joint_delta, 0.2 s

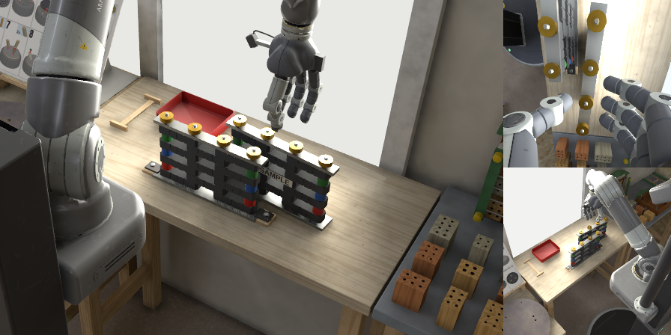R joints -31 39 -56 101 -127 -74 162, 571 -101 1073, -9 -2 -100, 100 4 -9, 40, tips 0 -33 176, 30 30 178, 0 30 178, -30 30 178. Torso joints 847. Base. Camera -554 -716 1975, 66 40 -63, 56 -83 6

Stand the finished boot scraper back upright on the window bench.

R507505501503512500517501t500500501i500500500m500500500r500500499 B500500500
